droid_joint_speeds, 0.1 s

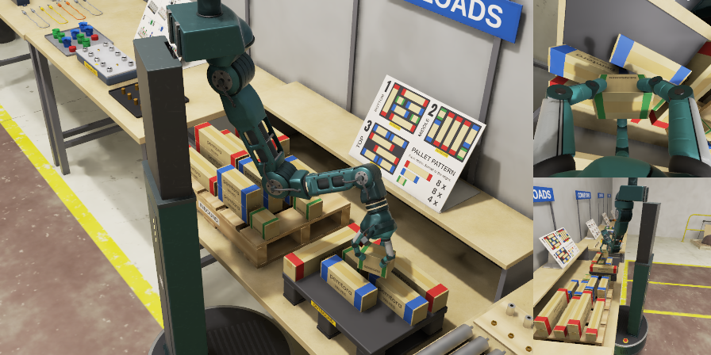R joints 43 19 96 -23 -82 -147, 383 -340 251, 0 1 -100, -17 99 1, 63, tips 0 -34 151, 29 17 151, -44 25 153. Torso joints 720. Base. Camera -377 -1626 1520, 27 78 -56, 94 -33 -1

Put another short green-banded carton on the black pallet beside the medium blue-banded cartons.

[0.35, 0.49, -0.86, -0.19, 0.22, 0.41, 0.67, 0.000, 0.000, 0.000, 0.000, 0.000, 0.000, 0.000, 0.000, 0.000, 0.000, 0.000, 0.000, 0.00]
